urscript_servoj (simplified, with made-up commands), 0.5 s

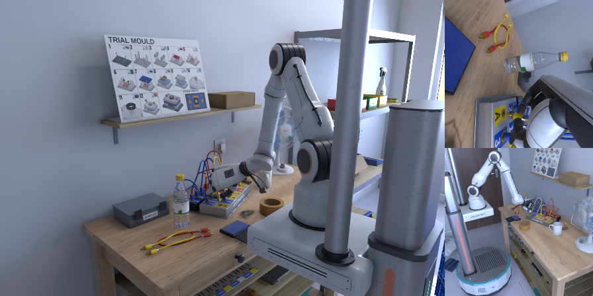R joints 30 34 129 -51 -53 -18, 600 -140 70, 58 -27 -77, 49 87 6, 1, tips 24 50 155, 26 79 156, 9 65 87, -14 62 78, -32 60 71. Torso joints 554. Base. Camera -328 839 641, 65 -71 -25, -74 -68 0
servoj([0.5234, 0.5923, 2.2428, -0.8833, -0.9279, -0.3141])
rq_move(253)
set_thumb([0.024, 0.050, 0.155])
set_index([0.026, 0.079, 0.156])
set_middle([0.009, 0.065, 0.087])
set_ring([-0.014, 0.062, 0.078])
set_little([-0.032, 0.060, 0.071])
set_torso([0.554])
set_base([0.000, 0.000, 0.0000])

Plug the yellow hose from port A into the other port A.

servoj([0.5287, 0.6222, 2.2533, -0.8382, -0.9622, -0.3481])
rq_move(255)
set_thumb([0.027, 0.065, 0.148])
set_index([0.029, 0.065, 0.148])
set_middle([0.009, 0.064, 0.089])
set_ring([-0.014, 0.062, 0.079])
set_little([-0.031, 0.060, 0.071])
set_base([0.000, 0.000, 0.0001])
